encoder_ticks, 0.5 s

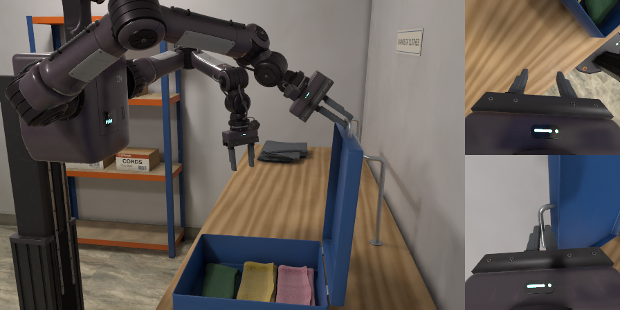R joints 124 12 -120 79 -50 -16 67, 729 -26 495, 84 4 -54, -54 -2 -84, 10. L joints 124 64 -131 118 -72 4 88, 434 304 272, 9 0 -100, -78 -62 -7, 56. Torso joints 834. Base. Camera 653 -1043 674, -18 95 -26, 98 18 0
3458,2181,688,2952,1479,1866,2807,10,3463,2778,560,3388,1230,2098,3055,56,834,0,0,2048

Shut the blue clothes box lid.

3508,2241,736,3128,1370,1863,2899,8,3461,2775,560,3385,1232,2098,3054,56,834,0,0,2048
